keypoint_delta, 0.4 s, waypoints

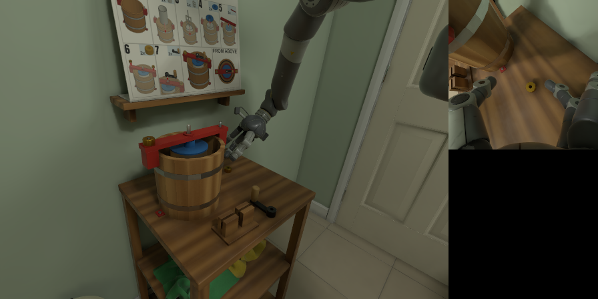R 45 366 743, -61 69 -40, -16 39 91, 100, tips 0 -67 176, 30 125 157, 0 56 178, -30 119 162. Base. Camera 438, 2 42 91, 100 -5 0

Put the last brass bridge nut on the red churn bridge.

R480488487536561547547515496t500514499i500499500m500480484r500506494 B501500500
